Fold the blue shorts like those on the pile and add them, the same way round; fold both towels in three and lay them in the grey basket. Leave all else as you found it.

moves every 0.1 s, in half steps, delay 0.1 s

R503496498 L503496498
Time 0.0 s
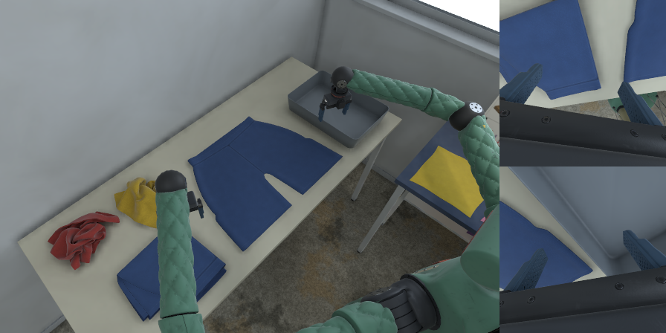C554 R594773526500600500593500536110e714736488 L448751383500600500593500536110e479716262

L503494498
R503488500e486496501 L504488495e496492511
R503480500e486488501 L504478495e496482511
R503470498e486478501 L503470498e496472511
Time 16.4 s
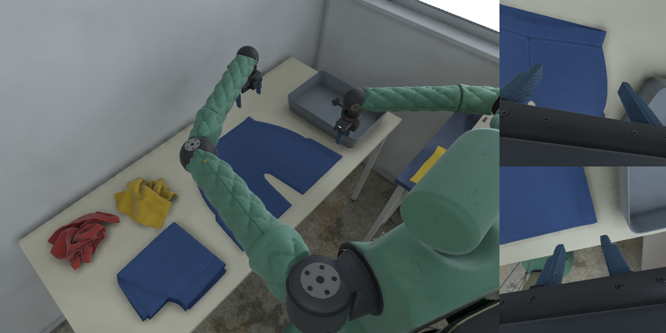C554 R598768488500600500571500571050e720694462 L501756535501600500571499571110e463702412

L510494503500500503500
L506496501501500502500
L500496497
hold
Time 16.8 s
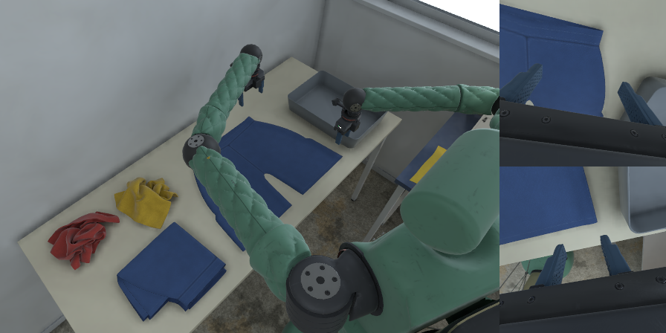C554 R598768488500600500571500571050e720695462 L503756536500600500570500571110e466701414

hold
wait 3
L499496496
L498494494
L498494494
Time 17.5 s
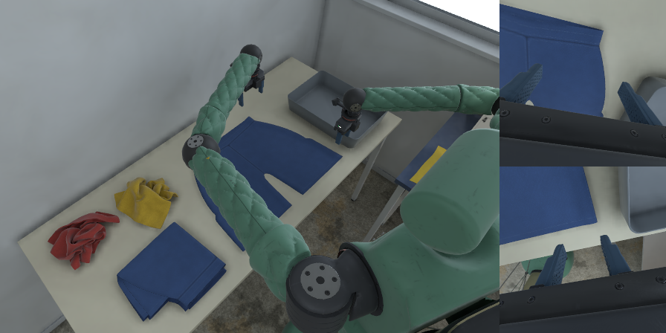C554 R598768488500600500571500571050e720695462 L503756536500600500571500571110e465701413

hold
hold
R499502498 L497506500500500500495
R498510497 L494518505500500500486
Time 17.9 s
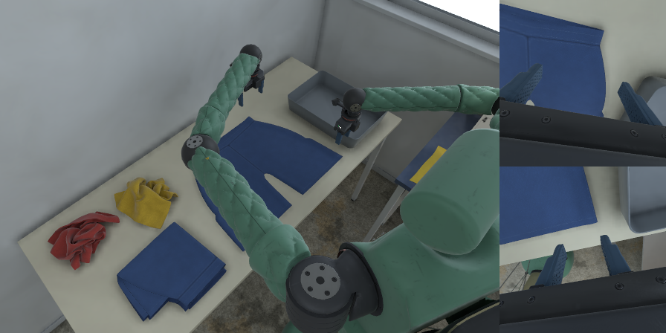C554 R598768488500600500571500571050e720695462 L502756536500600500571500571110e465701413

R498518497 L491532512
R498524497 L488540514500500500490
R499528496 L490542513
R498528497 L490542513501500502491
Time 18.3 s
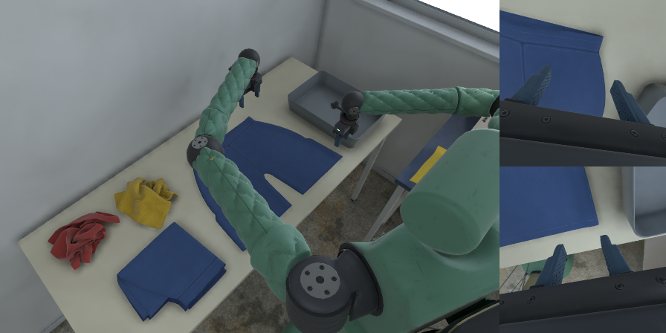C554 R597773487500600500571500571050e720696462 L500764539500600499571500571086e468703415

R498526497 L490542510
R496528495501498502500 L490544507502500499490
R496530495 L493544508e547518522
R498530497 L493542508501500502491
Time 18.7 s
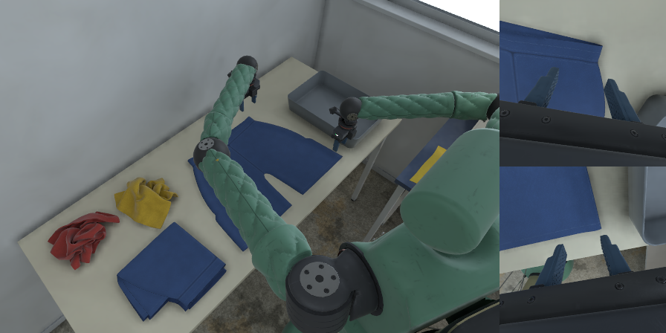C554 R597780487499600500570500571050e719700462 L499774542501600500571500571067e473708416

R499532496 L494540505
R499534496 L496544501500498500492
R499532498e485512506 L497544500
R499532498 L499546498
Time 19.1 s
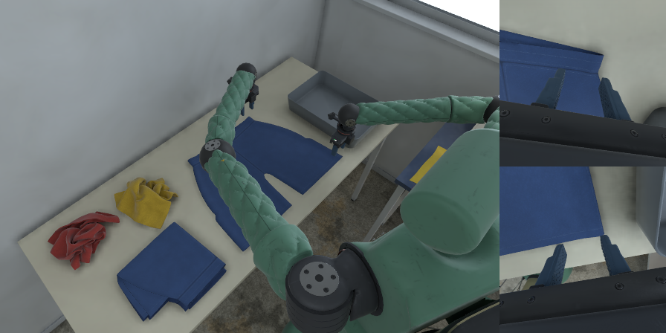C554 R597788487499600500570500571050e718703462 L498784543500600500570500571050e477711418

R498534497 L498544497
R499536496 L499544496
R500536497 L502546496
R499536498 L502544496
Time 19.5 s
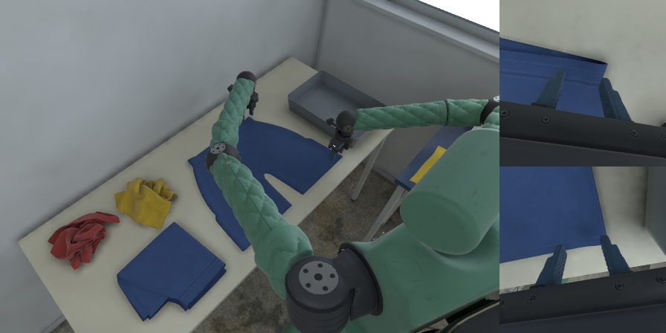C554 R597796487500600500570500571050e717706462 L497795544500600500570500571050e481716418

R499530498 L499534496
R499520498 L499524496
R499508498 L499510496
hold
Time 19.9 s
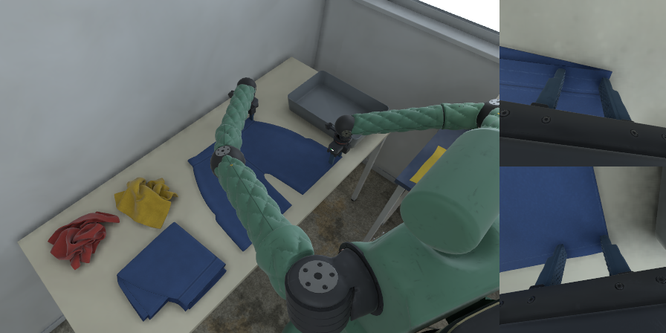C554 R597802487499600500570500571050e715709462 L498802544500600500570500571050e484720419

hold
hold
hold
R499500498500500500492 L499500496500500500492
hold
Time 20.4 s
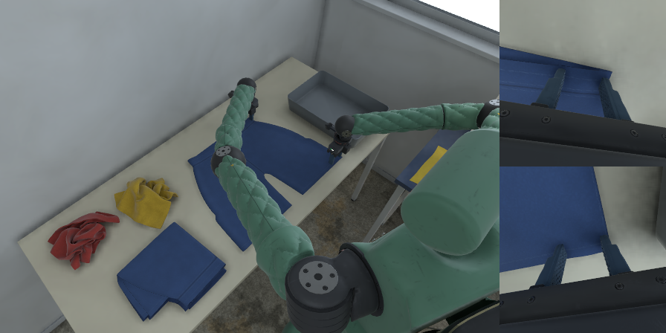C554 R597802487499600500570500571050e715709462 L497802544500600500570500571050e485721419

hold
L500500497500500500504
R500500497500500500492 L500500497500500500492
hold
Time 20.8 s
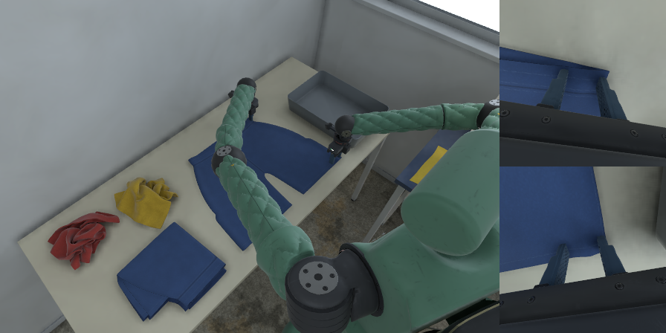C554 R597802487499600500570501571035e715710462 L498802544500600500570501571042e485721419

hold
hold
R499500498502500499493 L498500494502500499493
hold
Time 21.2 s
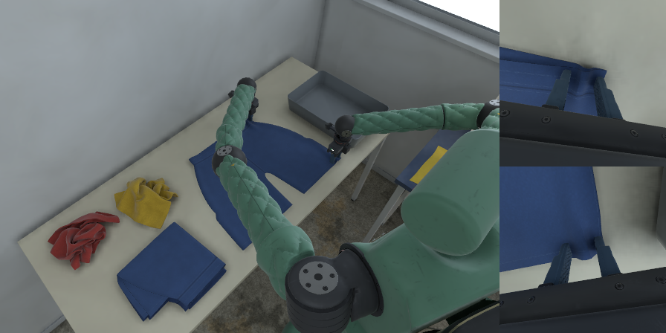C554 R597802487499600500570501571028e715710462 L498802544500600500570500571028e486720419

hold
hold
R500500497500500500492 L499500496500500500492
hold
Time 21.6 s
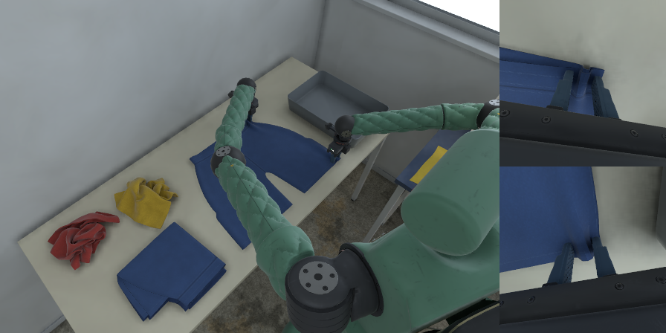C554 R597802487499600500570500572020e715710462 L498802544500600500570500571021e485721419

hold
hold
R500500497500500500493 L499502496500500500492
hold
hold
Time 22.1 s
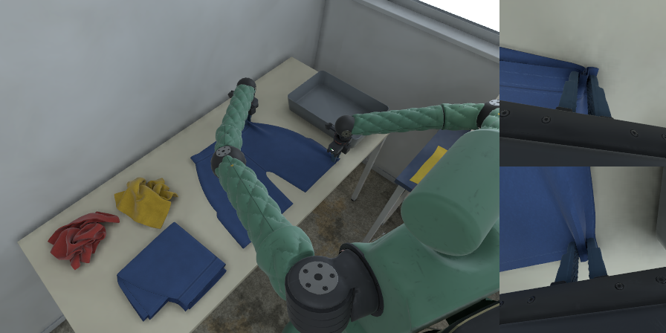C554 R597802487499600500570501572014e715710462 L498802544500600500570500571014e485721419

L499502496
R500500497499500498494 L499502496500500500493
hold
hold
hold
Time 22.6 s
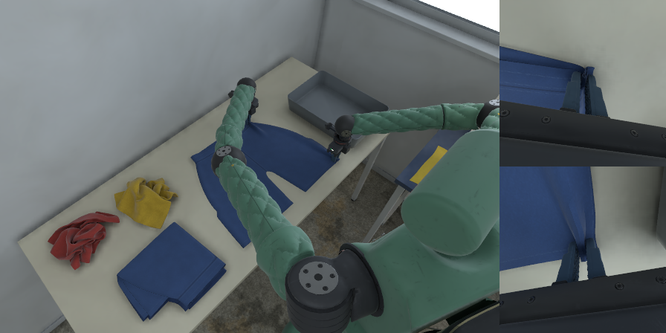C554 R597802487499600500570501572012e715710462 L498802544500600500570500571009e485721419

R500500497502502499494
hold
hold
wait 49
R499484496 L499494496
